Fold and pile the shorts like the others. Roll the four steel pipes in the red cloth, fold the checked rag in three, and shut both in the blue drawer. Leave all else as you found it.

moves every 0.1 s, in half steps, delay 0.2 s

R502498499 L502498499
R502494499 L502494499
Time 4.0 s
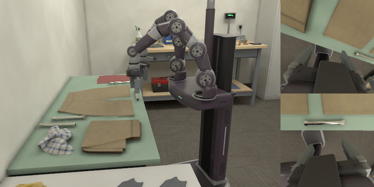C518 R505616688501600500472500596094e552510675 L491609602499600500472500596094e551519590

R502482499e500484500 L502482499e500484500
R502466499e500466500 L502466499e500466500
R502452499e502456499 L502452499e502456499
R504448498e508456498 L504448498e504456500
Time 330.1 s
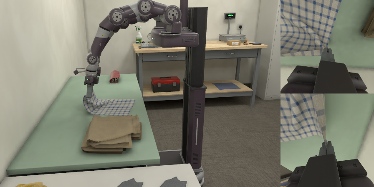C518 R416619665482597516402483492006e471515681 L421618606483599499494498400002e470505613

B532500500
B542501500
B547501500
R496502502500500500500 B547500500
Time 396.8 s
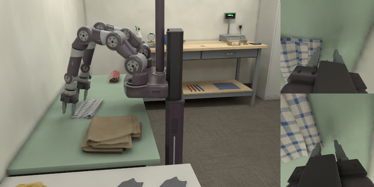C518 R395643661480598502403480510045e438525662 L388644600479598503403479510045e432527590

R489482501 L487482500
R488478502 L487478500
R488476502 L488476502
R489478501 L489478501
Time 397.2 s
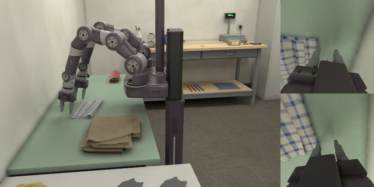C518 R392640661480598502403479510045e438524662 L385641600479598503403479510045e432526589

R491480500 L491480500
R494484501 L494486501
R496488500 L498490501
L500494500
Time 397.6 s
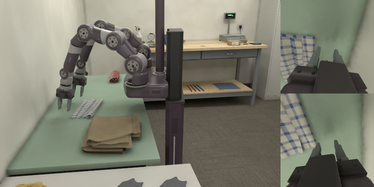C518 R389636661480598502403479510045e439522662 L382636600479598503403479510045e433524589

R502498499
hold
hold
hold
hold
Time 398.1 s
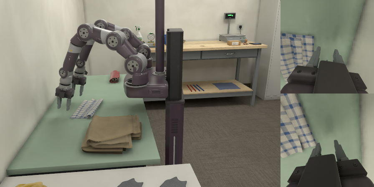C518 R389636661480598502403480510045e439521662 L382636600479598503403479510045e433523589

L503498501
L504498500
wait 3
R505498497500500500505 L505498502500500500505
R510498493500500500510 L512498505500500500510
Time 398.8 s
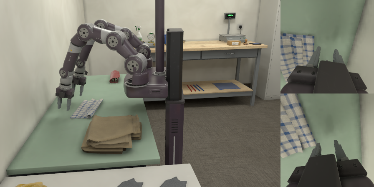C518 R389636661480598502403480510045e439521662 L382636600479598503403479510045e433523589

R517498489 L518498509499500498500
R522500486499500498505 L523498510499500498505
R527500482500500496500 L530498514499500498500
R530500480500500496505 L533500516501500497505
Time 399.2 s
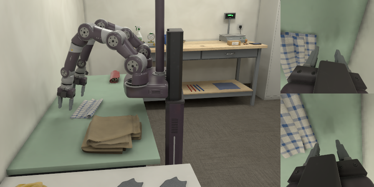C518 R391636660480598502403480510061e440520661 L385636602480598502403480510060e434522589

R532500479 L534500514500500496500
R533500481499500498505 L533500512500500496505
R530498484500500496500 L532500510500500496500
R528500490500500496504 L529498508500500496505
